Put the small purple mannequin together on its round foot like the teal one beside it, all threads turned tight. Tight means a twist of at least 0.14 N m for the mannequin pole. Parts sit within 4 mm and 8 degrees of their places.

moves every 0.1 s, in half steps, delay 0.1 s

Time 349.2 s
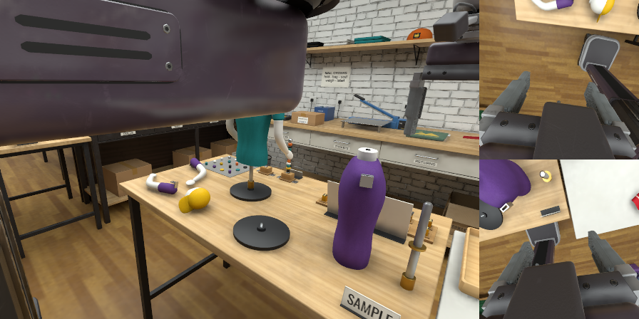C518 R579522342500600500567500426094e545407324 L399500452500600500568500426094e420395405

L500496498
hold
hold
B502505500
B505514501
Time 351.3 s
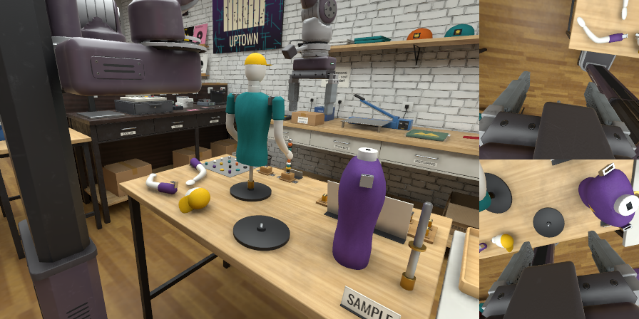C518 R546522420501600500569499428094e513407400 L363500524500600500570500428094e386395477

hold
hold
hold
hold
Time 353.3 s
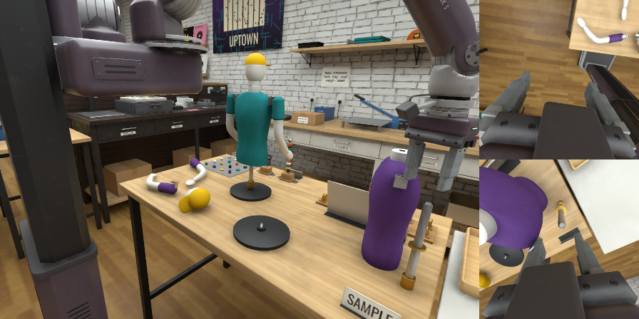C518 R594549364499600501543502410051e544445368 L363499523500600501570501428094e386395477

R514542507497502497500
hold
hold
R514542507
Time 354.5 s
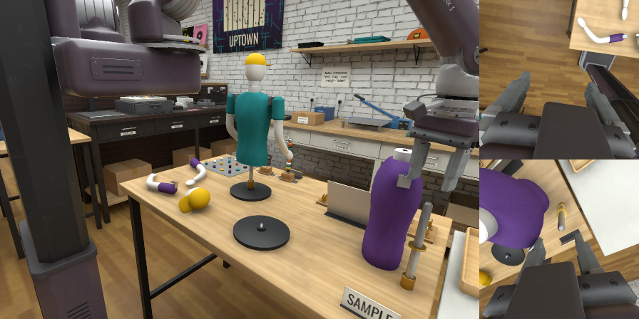C518 R594548365498600503544504410051e544445368 L364499523500600501570501428094e386395477

R498460500497510497497
R498470500498532499500
R500490500498554500497
R504506501498568500500
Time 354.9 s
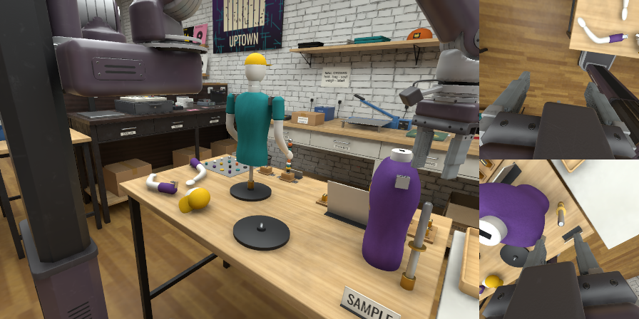C518 R594543365499600502522502403045e543441368 L363499523500600501570501428094e386395477

R504512501498576500497
R504514501498578500500
R504512501498576500500
R502510501498570500500
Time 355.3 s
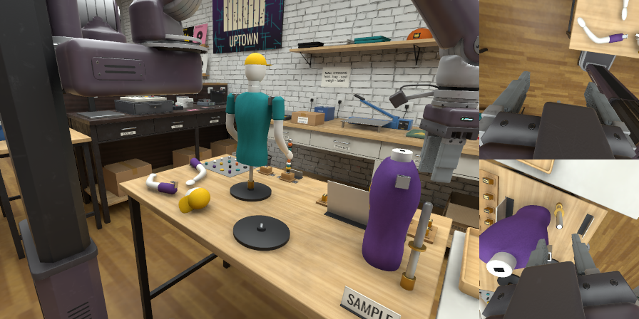C518 R595546365499600501465501406042e543443368 L364499523500600501570501428094e385395477

R500510500498562499500
R500508500498548499500
R500506500500532500500
R500502500500516500500
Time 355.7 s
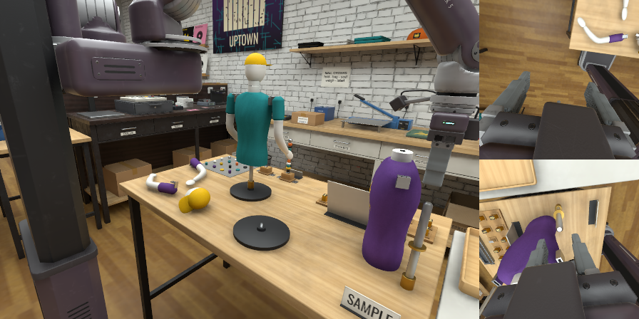C518 R596548366500600500434500425042e544445369 L363499523500600501570501428094e385395477

hold
hold
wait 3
R497498497
hold
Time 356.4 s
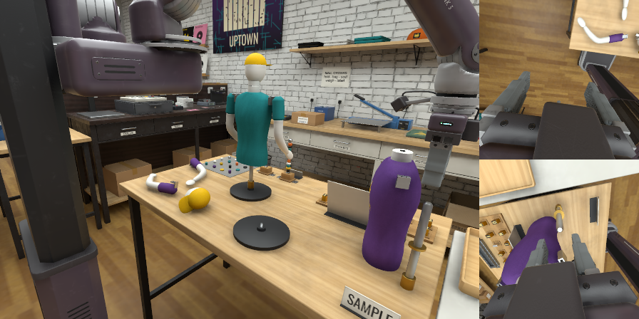C518 R596548365500600500432500427042e544445369 L364499523500600501570501428094e386395477

hold
R498502499
R500518498500504500500
R501536496500508500500
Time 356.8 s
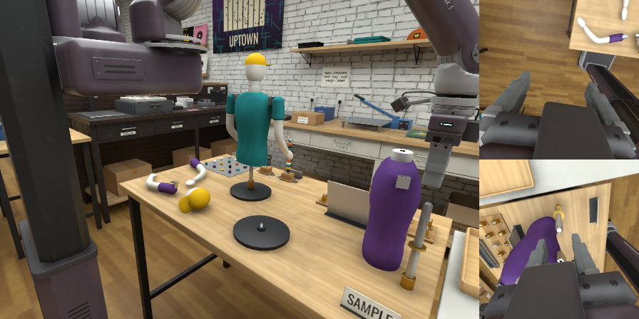C518 R596550365500600500431500427042e544447369 L363499523500600501570501428094e385395477

R500548494500508498500
R501552496
R500554498
R498552499
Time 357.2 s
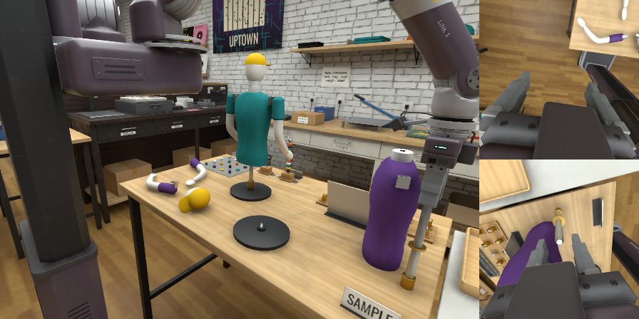C518 R596561364500600500429500430042e546457368 L364499523500600501570501428094e385395477

R498546499
R498536499
R498518499
hold
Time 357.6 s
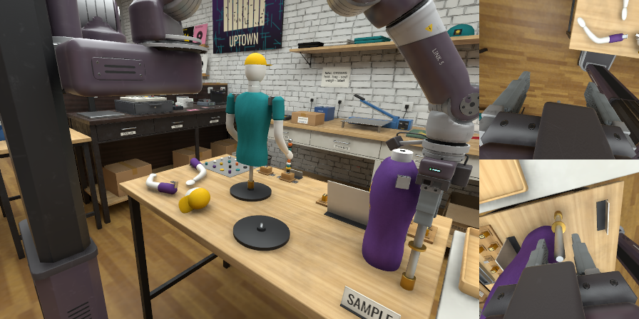C518 R596569364500600500429500430042e546464368 L364499523500600501570501428094e385395477

R498498500
R498498500500500500460
R498498500500500500460
R498498499500500500460
hold
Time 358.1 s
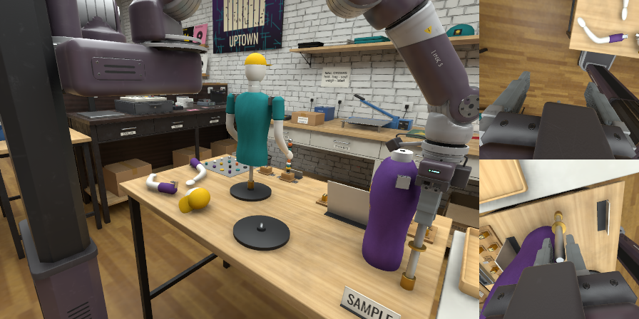C518 R596569364500600500429500430015e546464368 L364499523500600501570501428094e385395477

hold
hold
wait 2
R490480494500498500500
R479464491500490500500
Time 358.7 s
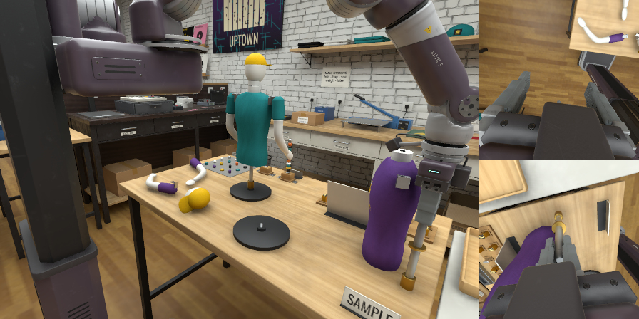C518 R595568364500600500429500429015e546462368 L364499523500600501570501428094e385395477

R457458486500464500500
R432464486500434502500
R420468496500414502500
R419474506500406502500
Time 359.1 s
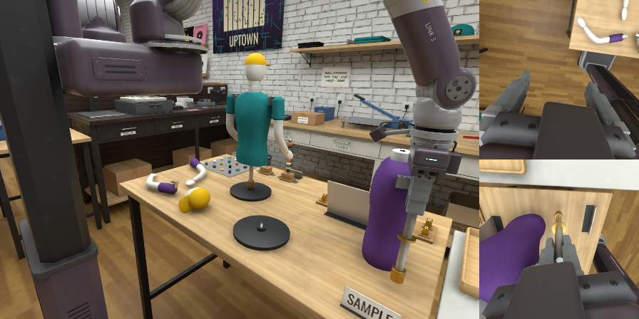C518 R583561362501600500466500406015e543447366 L364499523500600501570501428094e385395477

R425478515500402502500
R429482520500400502500
R432484526500400502500
R435486529500402502500
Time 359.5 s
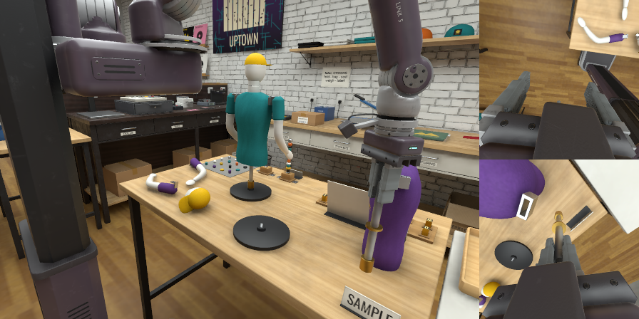C518 R568557366501600500539499408015e538437369 L364499523500600501570501428094e386395477

R438488532500402502500
R439490534500402502500
R441490536500402502500
R443490535500402502500
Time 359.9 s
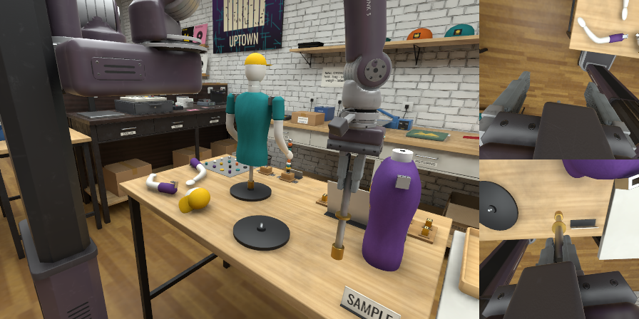C518 R555556374500600500591500459015e535432374 L363499523500600501570501428094e386395477

R445492537500402502500
R446494541500402502500
R447494543502402501500
R447494545502402501500
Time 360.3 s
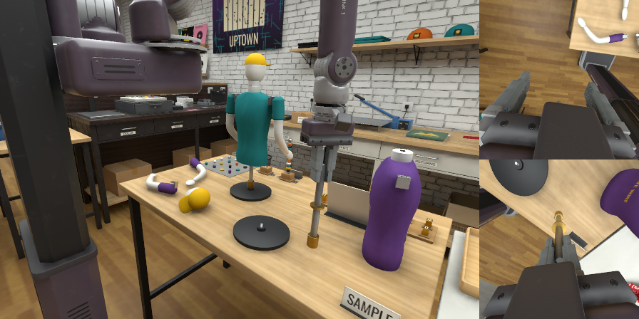C518 R543554383500600500595500532015e532429382 L363499523500600501570501428094e386395477

R447496545502402501500
R448498546500402500500
R449500550500404500500
R446500553502404501500
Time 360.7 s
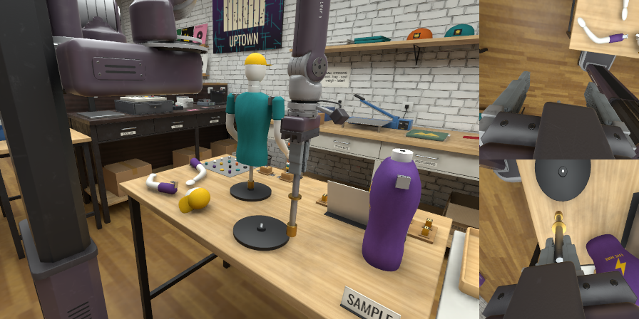C518 R532554394500600499548501588015e523428391 L364499524500600501570501428094e386395477

R449502557502404501500
R453504558502406501500
R461506556502416501500
R468508552502430500500
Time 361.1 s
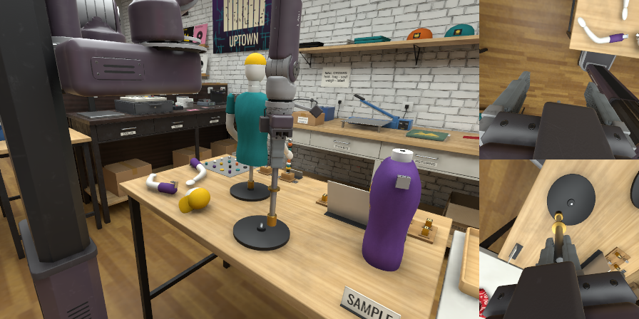C518 R522555407500600500480500598015e515429403 L363499524500600501570501428094e386395477

R476508543500454500500
R484506535500476500500
R490508519
R499506504502498500500
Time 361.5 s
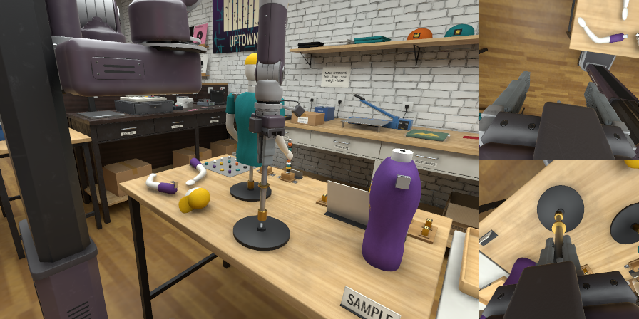C518 R518557415500600499457501590015e511431410 L363499524500600500570501428094e386395477

R501504498
hold
hold
hold
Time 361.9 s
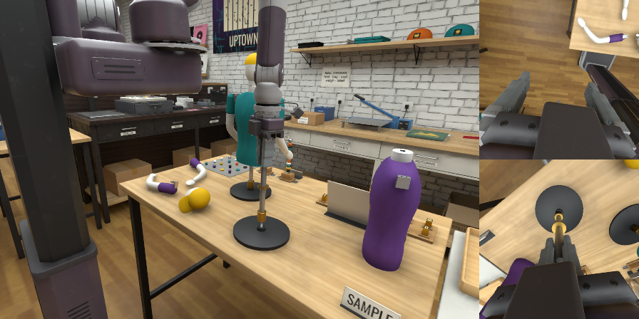C518 R518558415500600500457500590015e511432410 L363499524500600500570501428094e385395477

hold
hold
R501500498
R503500497
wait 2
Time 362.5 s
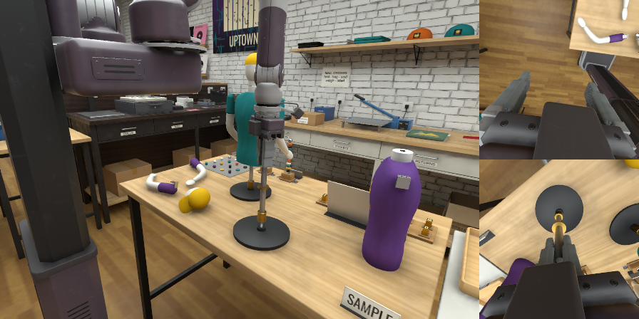C518 R518558415500600500457500590015e512432410 L363499524500600500570501428094e385395477

hold
R500502500500500502500
R502504500
R501506498
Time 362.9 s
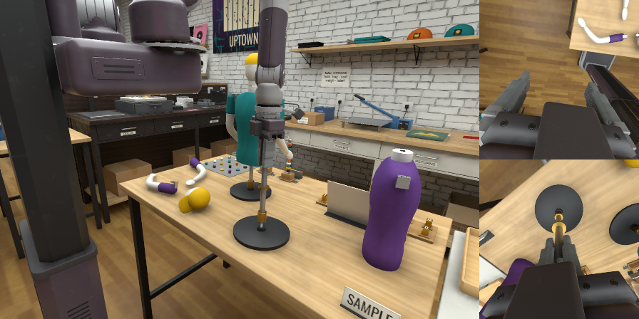C518 R518559415499600500457500590015e513433410 L363499524500600500570501428094e385395477

R502506500502500500500
R500506498
R497506497
R500508498
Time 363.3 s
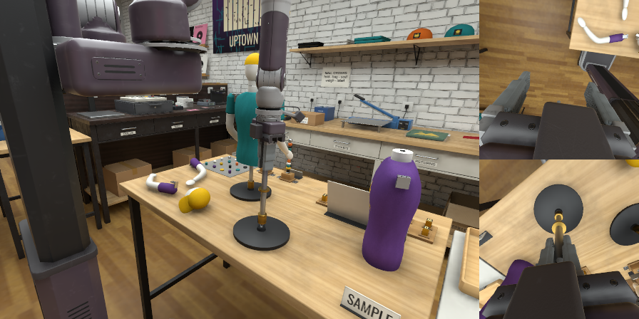C518 R519561415499600500457499590015e513435410 L363499524500600500570501428094e385395477

R500508498
R500506498
R500504498500508500500
R500502498500548500500
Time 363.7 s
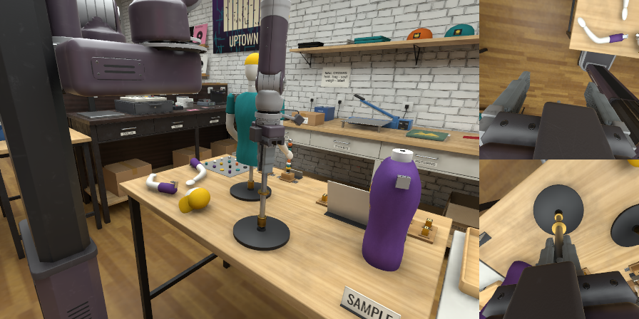C518 R518563415499600500459500591016e513437410 L363499524500600500570501428094e385395477

R504500499500594498500
R505500497500616500500
R505500497498618500500
R505500497498618499500
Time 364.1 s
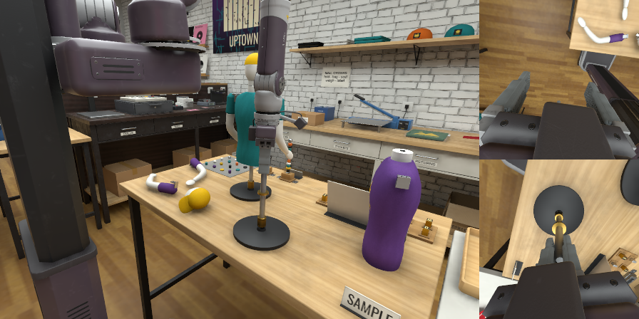C518 R518563416499600501535499593015e514437411 L363499524500600500570500428094e385395477

R503500497498618499500e501500506 Le502500500
R503500497498618500500e501500506
R503500495498620500500
R503500495498620500500e505500505 Le499502502
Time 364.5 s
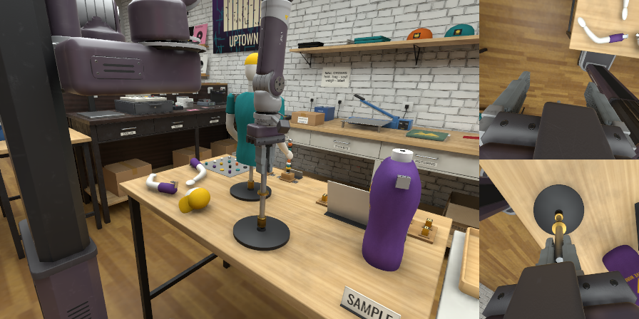C518 R518563416500600501595499531015e515437412 L363499524500600500570500428094e385395477

R503500495498620500500
R501500496498620500500
R501500498498618500500e501500504 Le500502500
R501500498498620500500e509500512 Le500504500
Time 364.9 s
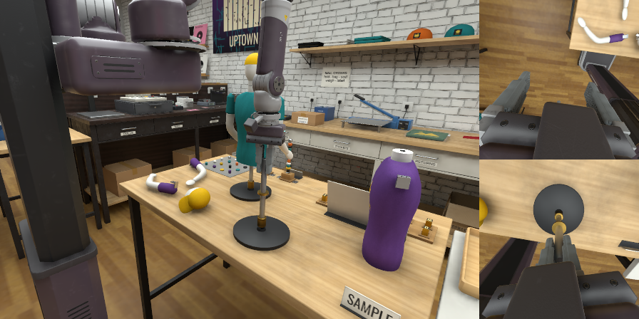C518 R518563416500600500584500445015e515437412 L363499524500600500570500428094e386395477

R501500498498620500500
R501500498498618500500
R501500498498618500500e498502500
R501500498498618500500
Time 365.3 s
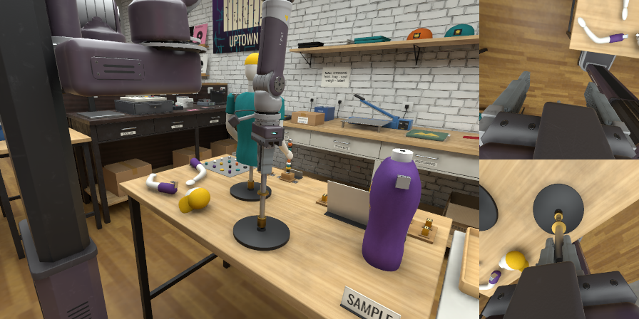C518 R518563416500600500509500400015e516437413 L363499524500600500570500428094e386395477

R501500498498620500500e503500503 Le500502500
R501500498498620500500
R502500500498620500500
R502500500496618501500
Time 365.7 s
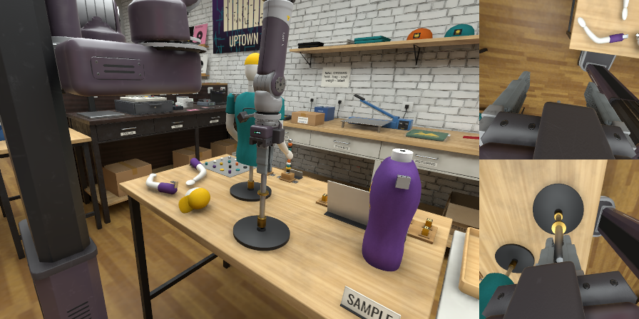C518 R518563416500600501428500431015e517437413 L363499524500600500570501428094e386395477

R504500499496618501500
R504500499496620501500
R504500499498620500500
R504500499498618500500
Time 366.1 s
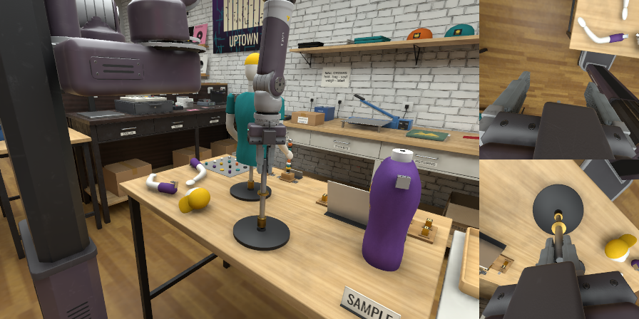C518 R518563415500600501401500513015e517437414 L363499524500600500570500428094e386395477

R504500499499610502500
R504498499499568502500
R504498499499524502500
R504498499500504502500
